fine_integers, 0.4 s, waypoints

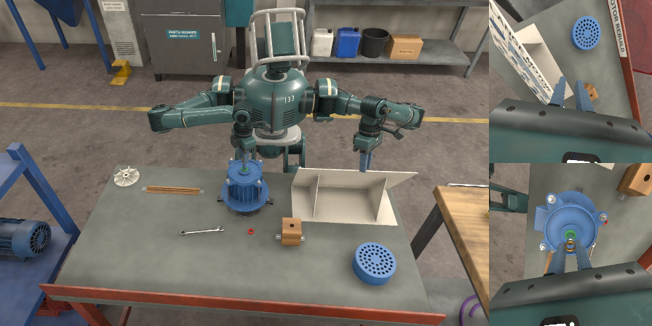R 326 -103 1019, 0 0 -100, 86 51 0, 19. L 416 311 1087, 26 6 -96, 76 -63 17, 19. Base. Camera 1198 -20 1839, -72 -7 -69, -8 100 -1
32598,-10272,101907,15557,27292,-39,1945,41601,31115,108729,27527,13288,4139,1889,0,0,0

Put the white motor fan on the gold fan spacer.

32567,-10238,98920,15556,27293,-30,10,41598,31121,108731,27522,13286,4137,1889,6,0,0
